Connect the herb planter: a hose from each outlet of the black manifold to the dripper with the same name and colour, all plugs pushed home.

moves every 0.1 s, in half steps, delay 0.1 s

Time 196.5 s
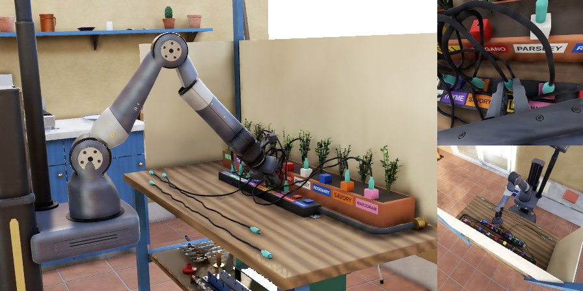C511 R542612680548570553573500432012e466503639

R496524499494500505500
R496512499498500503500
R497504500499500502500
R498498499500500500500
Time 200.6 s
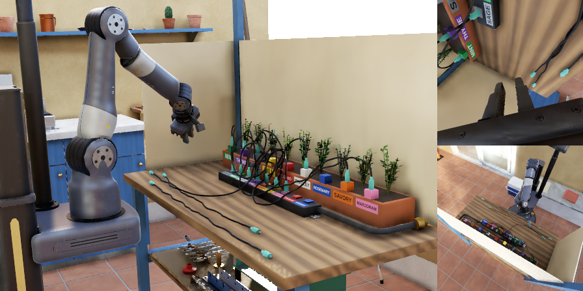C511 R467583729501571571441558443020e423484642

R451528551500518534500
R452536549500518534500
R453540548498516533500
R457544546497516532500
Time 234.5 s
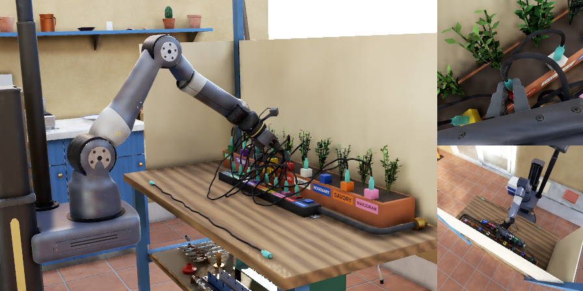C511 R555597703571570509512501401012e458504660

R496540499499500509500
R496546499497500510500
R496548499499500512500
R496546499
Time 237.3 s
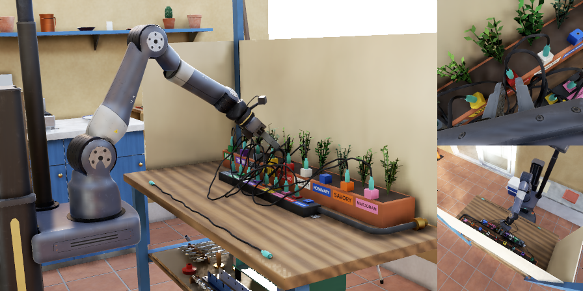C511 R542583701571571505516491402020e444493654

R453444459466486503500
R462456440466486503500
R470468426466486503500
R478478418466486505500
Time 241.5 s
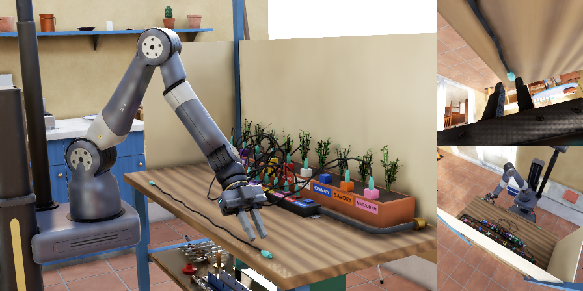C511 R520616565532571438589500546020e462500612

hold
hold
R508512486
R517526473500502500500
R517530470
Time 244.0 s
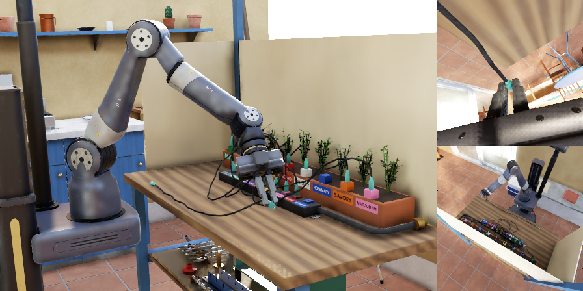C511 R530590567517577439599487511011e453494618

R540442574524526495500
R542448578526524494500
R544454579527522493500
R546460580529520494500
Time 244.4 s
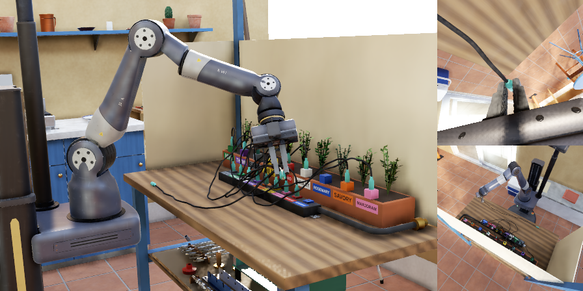C511 R539578584510587452598483489011e456495622

R544466579531518495500
R545472582534516495500
R545476582534514495500
R545482582535510493500
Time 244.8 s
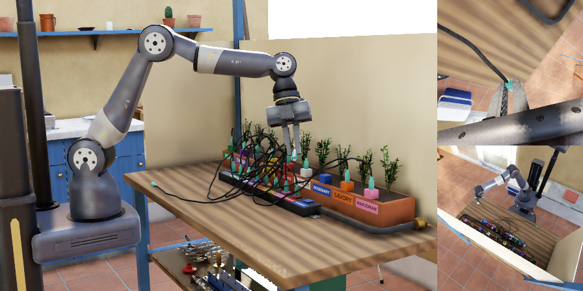C511 R549571603508596473595484472011e462499624

R544486579535508493500
R542490578535508493500
R542496578535506493500
R541504577536504491500
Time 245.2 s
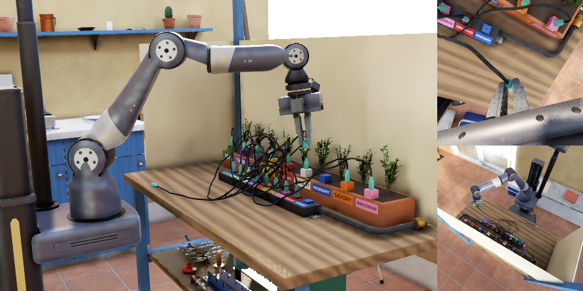C511 R559568621511599498592489462011e469504625

R540508574536502491500
R540516571536500491500
R537524569536498491500
R532532565537498490500
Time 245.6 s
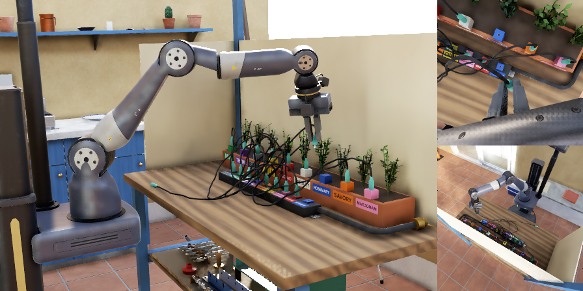C511 R568571637516596524591495459011e475510625

R529540558535496489500
R527548554535496489500
R524550549535496489500
R518552543533494489500
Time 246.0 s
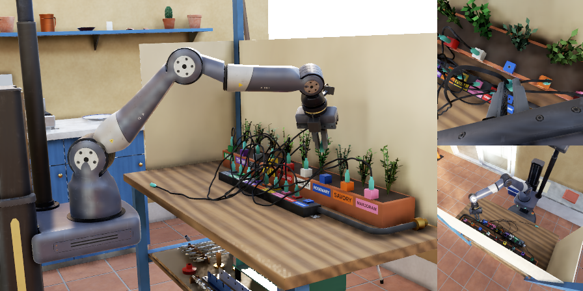C511 R575580651522584549592499461011e479515624

R514550535527494490500
R508540526520496492500
R504526518514498495500
R502518511507498497500
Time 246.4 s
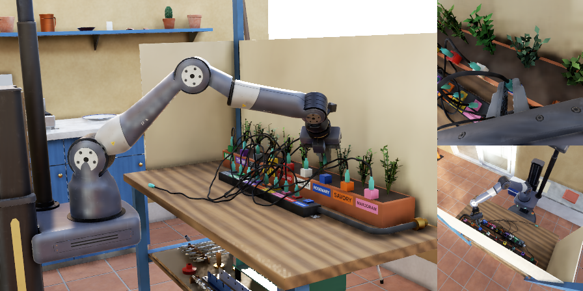C511 R578590658525572565593500464011e483521623

R501512506
R499506502501500498500
R497500500
hold
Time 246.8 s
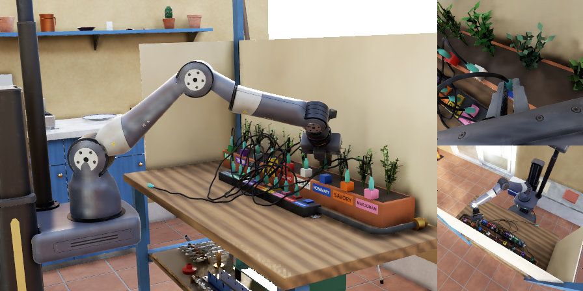C511 R578593659525570566593500464011e484522623

hold
hold
hold
hold
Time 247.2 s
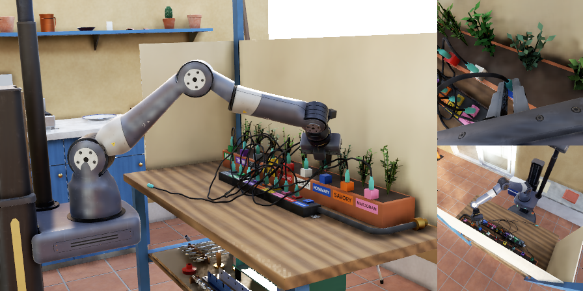C511 R578592659525571566593500464011e484522623

R496496499
hold
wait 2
R498504499
R500510497
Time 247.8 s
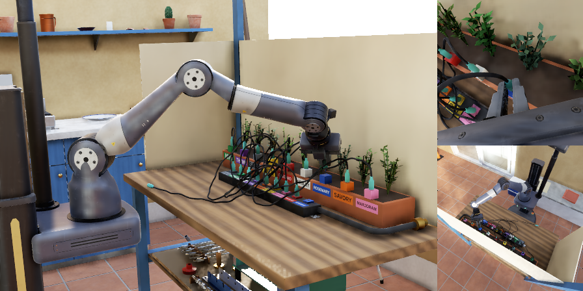C511 R578592659525571566593500464011e484521623

R500514497
R498514499
R497518500
R497522498497500500500
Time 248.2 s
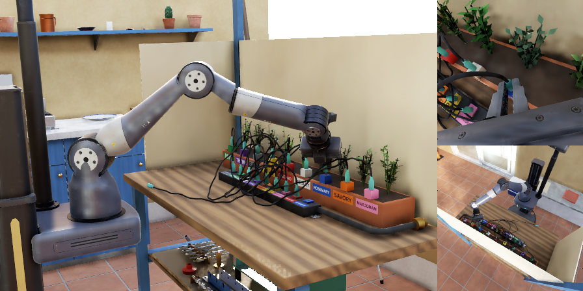C511 R578595659525570566593500464011e485523623

R497532498493500503500
R500538497492500504500
R498546496491500506500
R498548496
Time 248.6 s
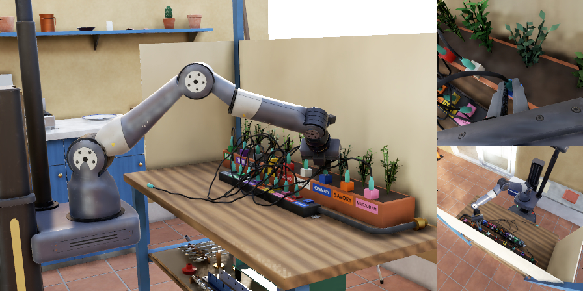C511 R578597659525571566594500465011e486524623

R497546498
R497544498
R498526499493500503500
R498510499496500502500
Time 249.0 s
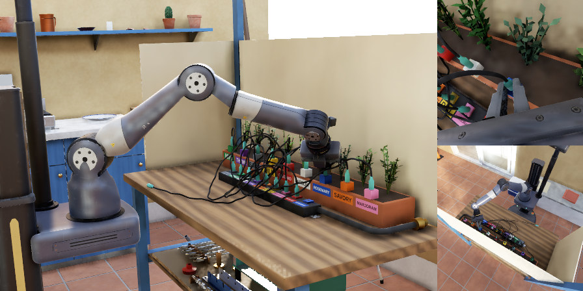C511 R578598659525571566594500465012e486524623

R498500499499500502500
R498492499502500501500
hold
hold
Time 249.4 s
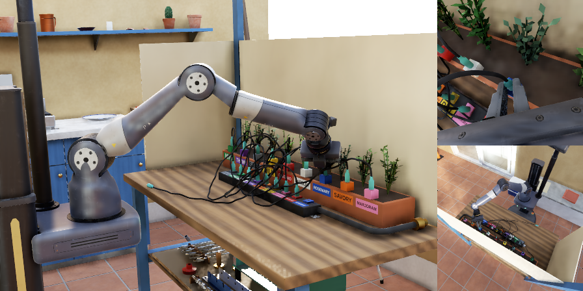C511 R578598659524571566594501465012e485524623

R497498500500500500500
hold
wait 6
R497498500500500500510
R497498500500500500508
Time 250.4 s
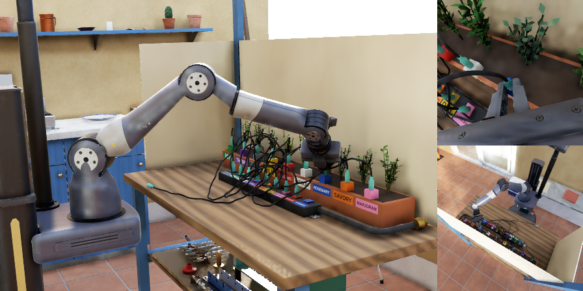C511 R578598659524571566594501465018e485524623

hold
R497490493501500498500
R493476485
R487460473500502503500
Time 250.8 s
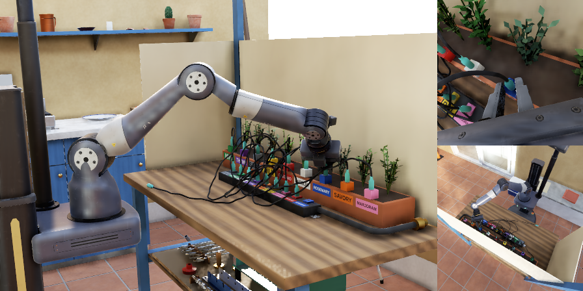C511 R578596658525571566594500465020e484522622

R482446460500506507500
R475434452498512513500
R469426450498520520500
R458426462498524526500
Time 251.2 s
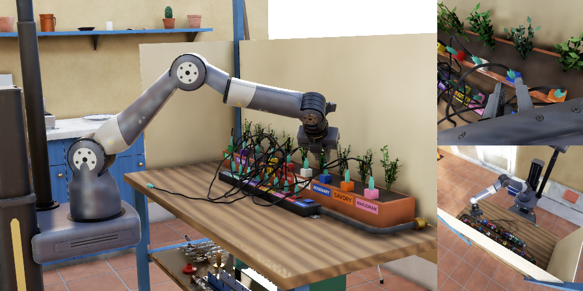C511 R573582648524574563589509456020e478514619

R442430481497524528500
R429440503497524528500
R420452521497526528500
R415466535497524528500
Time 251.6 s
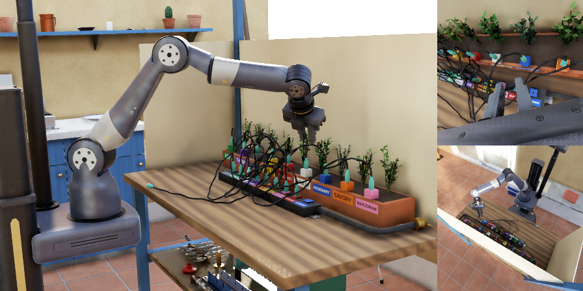C511 R559569647519580557575525439020e465502621

R415476542497524528500
R414484547499524529500
R413488548499524529500
R414492547497524528500
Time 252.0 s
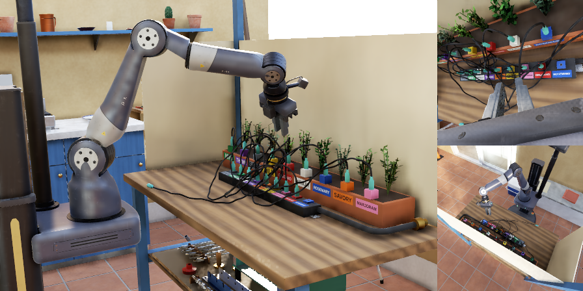C511 R540565657512584553556538426020e451492626

R414498547497524528500
R416502548497524528500
R416504548497524528500
R416506548499524529500
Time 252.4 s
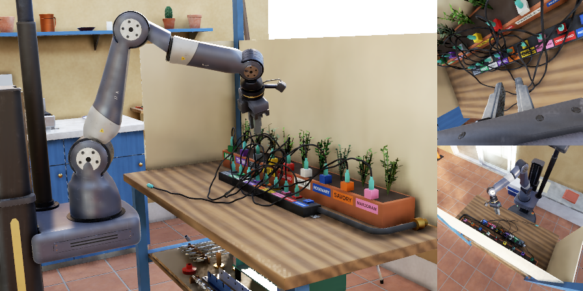C511 R521566668504587549532545417020e439487630

R416510548499524529500
R416512548499524529500
R416514548497524528500
R417518546497524528500
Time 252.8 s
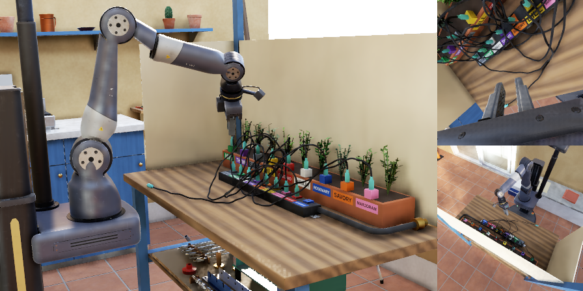C511 R502568679494588548506548412020e430484632

R417520546499524529500
R419522547499526529500
R419524547499526529500
R420526546497524528500
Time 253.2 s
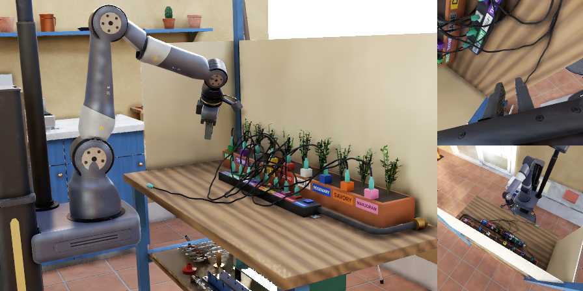C511 R484574689485586548478544413020e424483633

R421528544497524528500
R423532545500524527500
R421536544499524529500
R425540542499524529500
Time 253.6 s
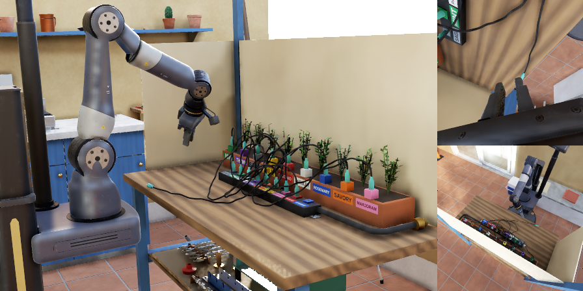C511 R467581699476583550454535418020e422483634

R427546543499526529500
R431550544497524528500
R435554542497524528500
R443560541500524527500
